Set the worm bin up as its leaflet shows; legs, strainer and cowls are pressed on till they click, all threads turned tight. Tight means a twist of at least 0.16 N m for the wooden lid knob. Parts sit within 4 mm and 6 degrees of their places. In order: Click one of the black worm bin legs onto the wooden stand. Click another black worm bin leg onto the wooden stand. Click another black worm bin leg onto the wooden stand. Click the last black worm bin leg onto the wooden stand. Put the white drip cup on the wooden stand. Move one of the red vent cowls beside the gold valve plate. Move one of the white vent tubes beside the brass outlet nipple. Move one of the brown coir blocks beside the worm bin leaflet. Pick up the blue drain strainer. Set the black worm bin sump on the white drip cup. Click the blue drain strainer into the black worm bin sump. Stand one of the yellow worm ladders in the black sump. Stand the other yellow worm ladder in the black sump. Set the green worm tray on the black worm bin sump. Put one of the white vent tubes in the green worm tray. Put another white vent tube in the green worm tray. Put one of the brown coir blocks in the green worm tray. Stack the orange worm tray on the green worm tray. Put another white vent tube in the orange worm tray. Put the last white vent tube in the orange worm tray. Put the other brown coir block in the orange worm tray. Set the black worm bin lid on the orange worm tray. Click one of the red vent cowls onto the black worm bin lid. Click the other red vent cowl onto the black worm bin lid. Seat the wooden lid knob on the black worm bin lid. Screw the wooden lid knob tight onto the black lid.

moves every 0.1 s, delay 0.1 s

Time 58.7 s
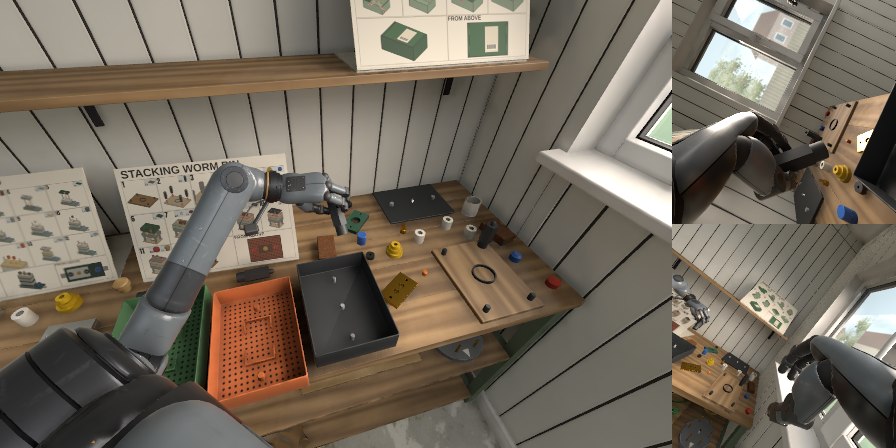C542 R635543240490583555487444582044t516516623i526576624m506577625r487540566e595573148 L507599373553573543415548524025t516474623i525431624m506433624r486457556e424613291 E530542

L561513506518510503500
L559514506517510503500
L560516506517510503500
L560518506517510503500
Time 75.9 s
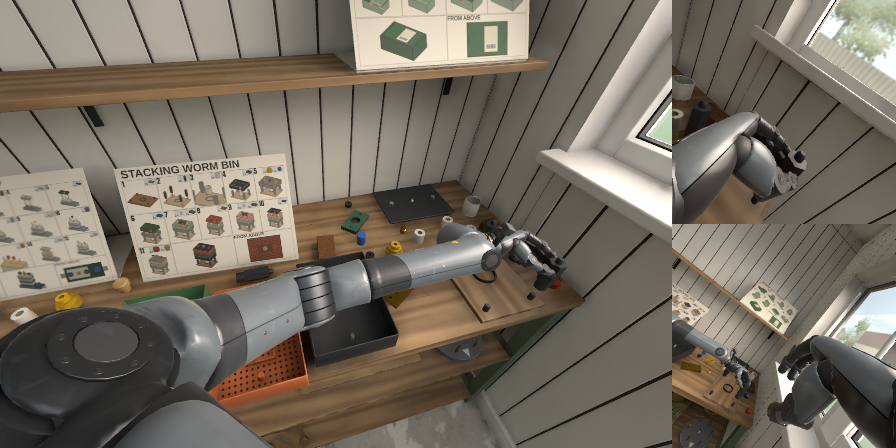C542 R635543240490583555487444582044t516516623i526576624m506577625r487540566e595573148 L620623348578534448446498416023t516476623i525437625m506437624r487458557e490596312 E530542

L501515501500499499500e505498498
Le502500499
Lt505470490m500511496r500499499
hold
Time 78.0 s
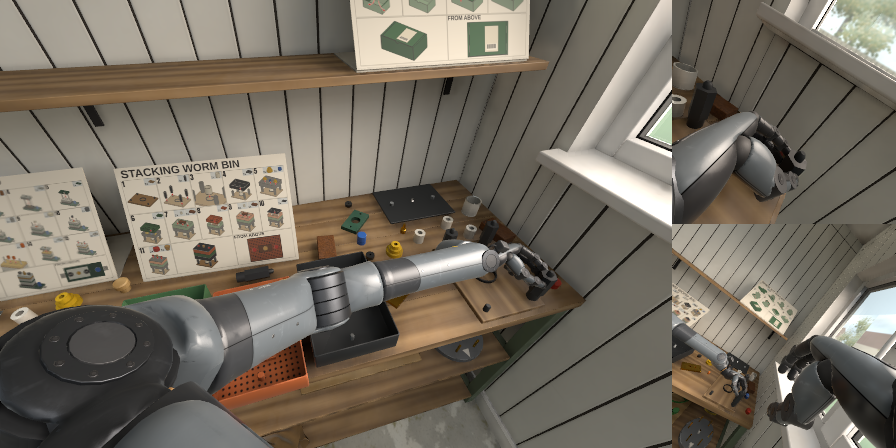C542 R635543240490583555487444582044t516516623i526576624m506577625r487540566e595573148 L621633349578537450447498415023t517476623i525437625m506438624r486457556e495594310 E530542

L500505500
L500505500
L500506500
L500508500499500501500
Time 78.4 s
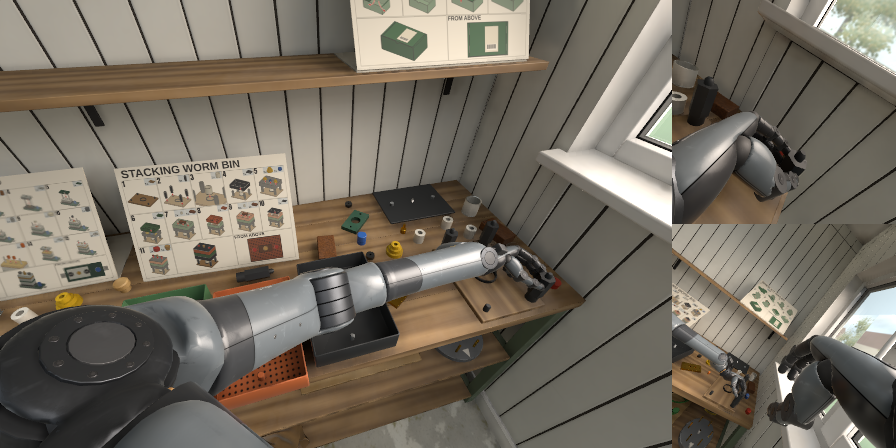C541 R635543240490583555487444582044t516516623i526576624m506577625r487540566e596573149 L622634350578537450447499415022t518476623i525437625m506438624r486457556e497594309 E530542

L500510500
L499512500t502470490i498519493
L499514500
L499515499
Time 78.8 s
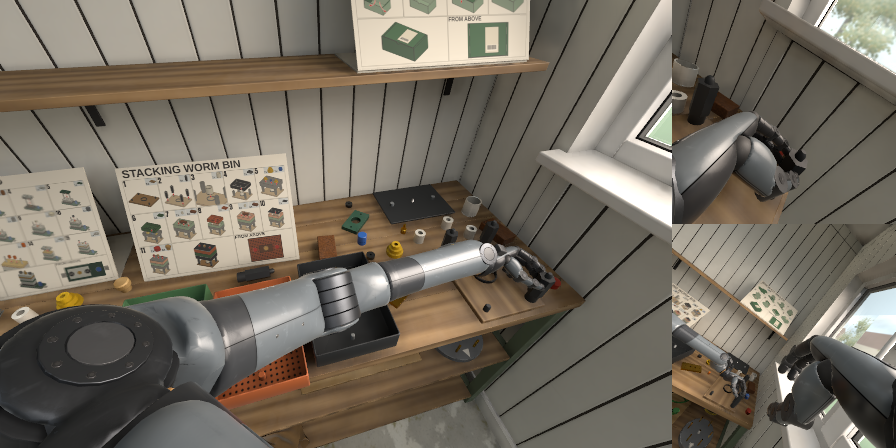C541 R635543240490583556487444582044t516516623i526576624m506577625r487540566e596573149 L622635350579536450447499415022t518476623i525437625m506438624r486457556e499593309 E530542

L499517499i499517494m500512495
L500520500
L502502502500500500500
R504502503
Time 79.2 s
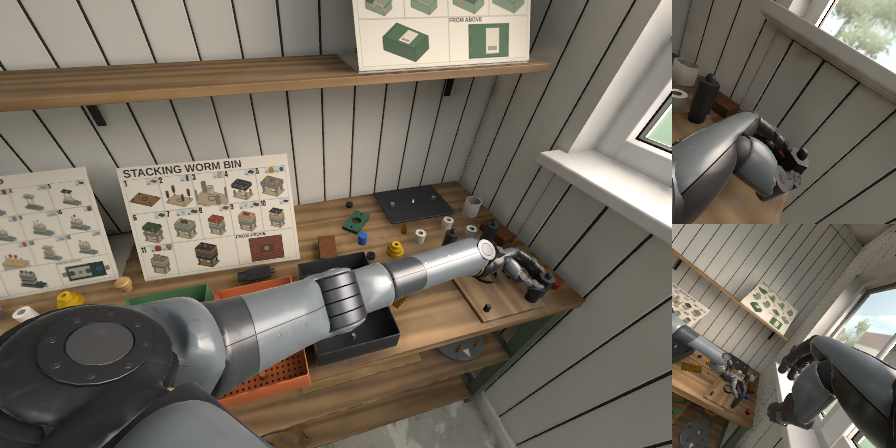C541 R635543240490583556487444582044t516516623i526576624m506577625r487540566e596573149 L622635350579536450446500416023t520476623i525437625m506438624r486457556e500593309 E530542

hold
L501502500
hold
hold
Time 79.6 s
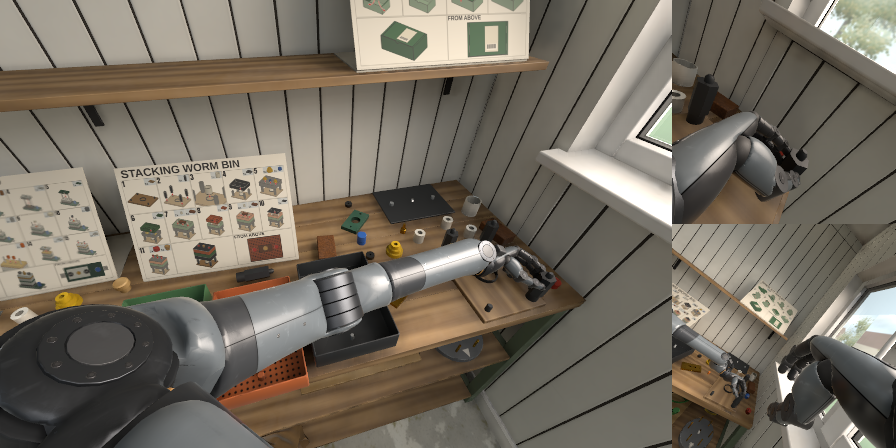C541 R635543240490583555487444582044t516516623i526576624m506577625r487540566e596573149 L622635350579536450447500415023t519476623i525436625m506438624r486457556e499593308 E530542

L500501500t501476493i499514495m500510495
Lt500490498i500505498m500504498
Lt500501500i500499500m500499500
Li500499500
Lt500501500i500499500m500498500
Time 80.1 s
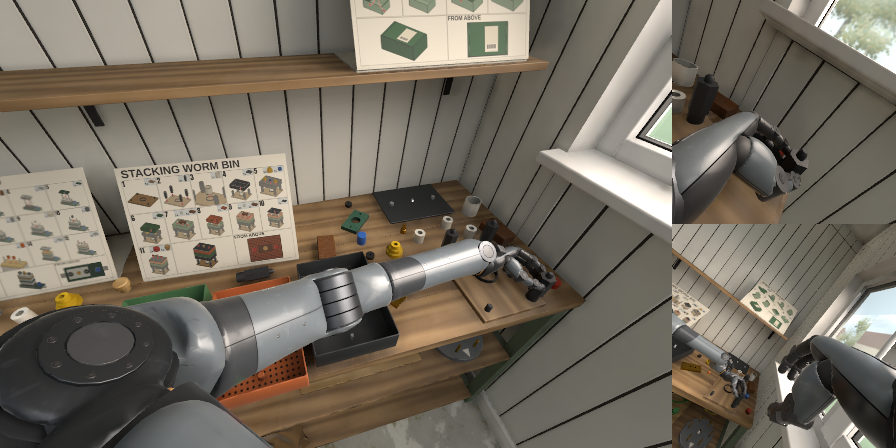C541 R635543240490583555487444582044t516516623i526576624m506577625r487540566e595573148 L622635350579536450447499415026t520479624i525434625m506437624r486457556e498593308 E530542

L500500500t500502500i500498500m500497501
L500496500t499504500i501494500m500493501r500501501
L500490500t498509500i501488500m500487501r500501505
L500484500t498508500i501488499m500487500r500501505
L500479500t498503500i501493499r500501505
